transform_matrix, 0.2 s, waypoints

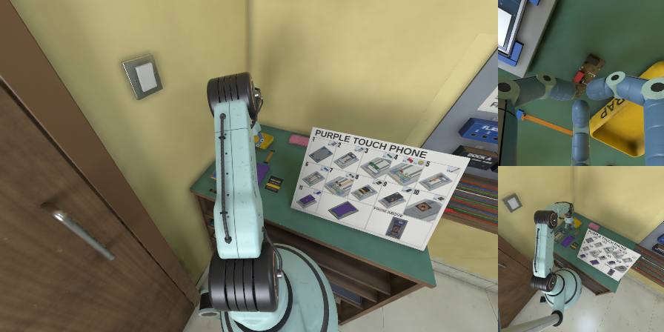R -127 -612 32, 0 0 -100, -52 -85 0, 13, tips 0 -15 132, 13 7 133, -13 7 132. Base. Head -97 43. Camera -26 128 599, -9 -73 -68, -99 13 0
matrix: 0.853 -0.523 0.002 -0.127 -0.523 -0.853 -0.002 -0.612 0.003 0.001 -1.000 0.032; gripper: 0.013; thumb: 0.000 -0.015 0.132; index: 0.013 0.007 0.133; middle: -0.013 0.007 0.132
base: 0.000 0.000 0.000
head: -1.698 0.749

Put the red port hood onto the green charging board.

matrix: 0.844 -0.536 0.002 -0.128 -0.536 -0.844 -0.001 -0.613 0.002 -0.001 -1.000 0.030; thumb: 0.000 -0.014 0.132
